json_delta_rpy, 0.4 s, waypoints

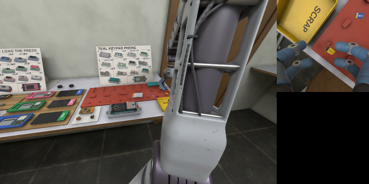R 559 -345 41, -15 11 -98, 98 15 -13, 54, tips 18 -40 142, 18 30 131, -18 30 132, -18 -30 131. Base. Head -41 34. Camera 313 132 368, 63 -54 -56, -66 -76 0

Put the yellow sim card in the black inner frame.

{"arm": {"position": {"x": 0.8, "y": 0.5, "z": -2.4}, "rotation": {"roll": 0.9, "pitch": -1.7, "yaw": 10.9}, "grip": 0.23, "thumb": {"thumb_x": 0.0, "thumb_y": 14.2, "thumb_z": -10.5}, "index": {"index_x": 0.0, "index_y": -10.5, "index_z": -0.3}, "middle": {"middle_x": 0.0, "middle_y": -13.4, "middle_z": -0.5}, "ring": {"ring_x": 0.0, "ring_y": 11.0, "ring_z": -0.3}}, "base": {"forward": 0.0, "left": -0.1, "turn_left": 0.0}}
